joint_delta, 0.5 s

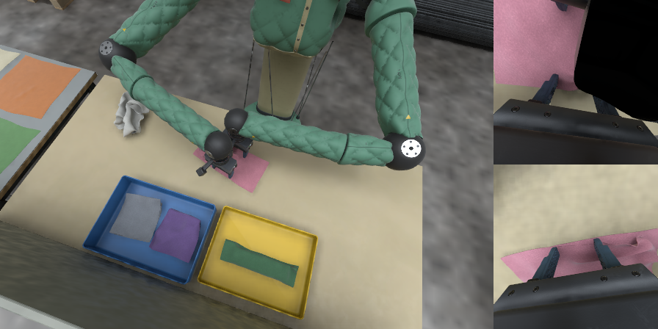R joints 64 37 -82 108 67 -89 -96, 694 -82 15, 0 0 -100, -25 -97 0, 66. L joints 70 26 -94 114 68 -86 75, 591 -56 15, 0 0 -100, -25 -97 0, 64. Torso joints 719. Base. Camera 988 84 847, -39 -9 -92, -31 95 4

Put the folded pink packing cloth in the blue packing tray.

R498499498496498504497500 L501498494495496504500503 B500500500
